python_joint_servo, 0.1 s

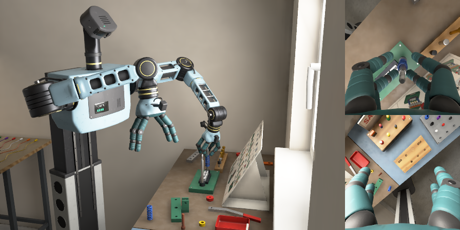R joints 105 44 -86 96 -87 100 -18, 513 -198 1192, 16 -6 -98, -34 -94 0, 112, tips 19 -66 131, 19 66 131, -19 66 131, -19 -66 131. L joints -46 98 12 107 -94 75 90, 295 462 907, -31 11 -94, 39 92 -2, 32, tips 18 24 131, 19 -24 131, -19 -16 128, -19 15 127. Torso joints 791. Base. Camera 1229 -1063 1581, -58 77 -26, 80 59 -2
right.servo_j([1.831, 0.775, -1.505, 1.684, -1.525, 1.743, -0.315])
right.gripper.move(0.112)
right.move_thumb(0.019, -0.066, 0.131)
right.move_index(0.019, 0.066, 0.131)
right.move_middle(-0.019, 0.066, 0.131)
right.move_ring(-0.019, -0.066, 0.131)
left.servo_j([-0.802, 1.719, 0.202, 1.871, -1.638, 1.302, 1.564])
left.gripper.move(0.032)
left.move_thumb(0.018, 0.024, 0.131)
left.move_index(0.019, -0.024, 0.131)
left.move_middle(-0.019, -0.016, 0.128)
left.move_ring(-0.019, 0.015, 0.127)
torso.move(0.791)
base.move(0.000, 0.000, 0.000)

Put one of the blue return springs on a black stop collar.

right.servo_j([1.832, 0.775, -1.505, 1.687, -1.525, 1.744, -0.312])
left.servo_j([-0.561, 1.521, 0.230, 1.957, -1.724, 1.622, 1.559])
left.move_middle(-0.019, -0.019, 0.130)
left.move_ring(-0.019, 0.018, 0.129)
